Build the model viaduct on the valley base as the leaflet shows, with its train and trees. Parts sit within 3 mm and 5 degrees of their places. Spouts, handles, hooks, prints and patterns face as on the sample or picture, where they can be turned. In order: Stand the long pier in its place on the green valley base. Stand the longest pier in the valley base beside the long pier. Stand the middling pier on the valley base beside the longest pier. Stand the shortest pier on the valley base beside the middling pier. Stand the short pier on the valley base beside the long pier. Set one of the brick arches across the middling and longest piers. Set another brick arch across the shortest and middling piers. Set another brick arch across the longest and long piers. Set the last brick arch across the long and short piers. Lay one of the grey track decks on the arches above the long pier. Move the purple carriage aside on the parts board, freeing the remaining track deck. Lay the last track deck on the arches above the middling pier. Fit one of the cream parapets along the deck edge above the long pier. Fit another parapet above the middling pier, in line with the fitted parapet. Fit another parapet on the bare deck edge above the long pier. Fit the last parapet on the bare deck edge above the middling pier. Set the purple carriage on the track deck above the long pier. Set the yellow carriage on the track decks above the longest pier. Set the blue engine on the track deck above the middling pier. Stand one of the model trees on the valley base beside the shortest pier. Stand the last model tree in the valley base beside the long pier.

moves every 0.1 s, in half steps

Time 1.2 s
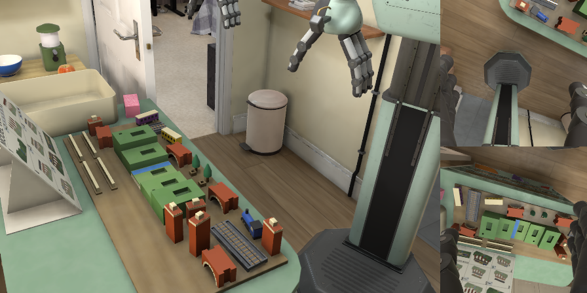C532 R497577543501600500577499436126t500425645i523574647m500574647r477574647e538483603 L555576442500600500423500564126t500576645i523426647m500426647r477426647e630494443

R504458501e496460495 L504458501e496460502
R504468501e492464494 L504468501e496468499
R503482500e492476494 L504482501e494480498
R503494500e494492495
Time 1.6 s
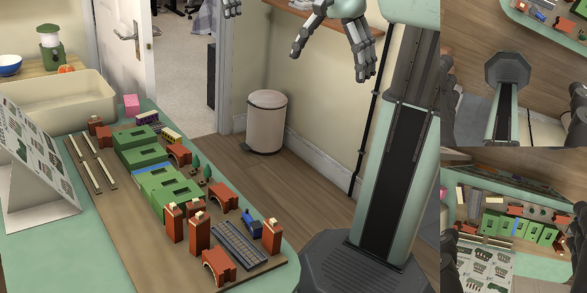C532 R497572543501600500577499436126t500425645i523574647m500574647r477574647e537475603 L555570442500600500423500564126t500576645i523426647m500426647r477426647e630486442

hold
hold
hold
hold
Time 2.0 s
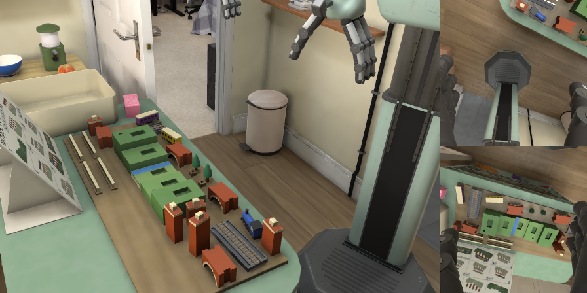C532 R497572542501600500577499436126t500425645i523574647m500574647r477574647e537475603 L555570442500600500423500564126t500576645i523426647m500426647r477426647e630487442

B503499500
B509495500
B518490500
B527485500
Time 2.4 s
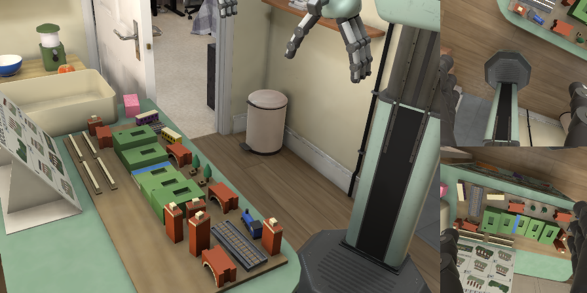C532 R493571541501600500577499436126t500425645i523574647m500574647r477574647e533475601 L551570440499600500423500564126t500576645i523426647m500426647r477426647e626487441

B535481500
B542478500
B547475500
B550474500
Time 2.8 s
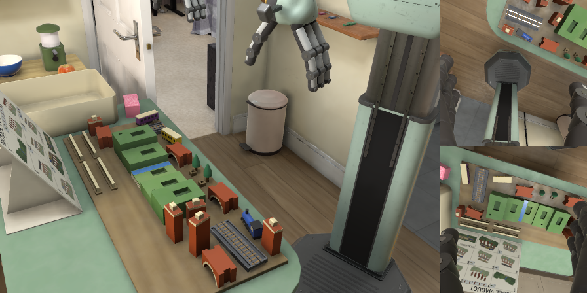C532 R472572532501600500577499436126t500425645i523574647m500574647r477574647e514475594 L530571432500600500423500564126t500576645i523426647m500426647r477426647e607487434

B551473501
B550474501
B548475500
B544476500
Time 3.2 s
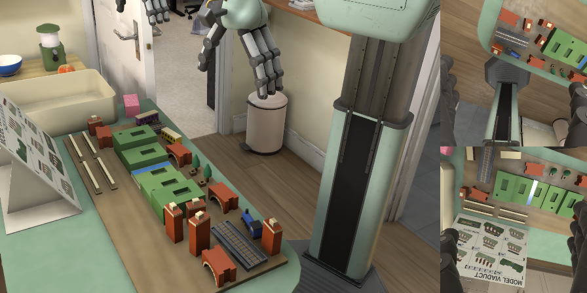C532 R450572523501600500577499436126t500425645i523574647m500574647r477574647e492475585 L508571423500600500423500564126t500576645i523426647m500426647r477426647e585486424

B539479500
B532483500
B524487500
B515492500
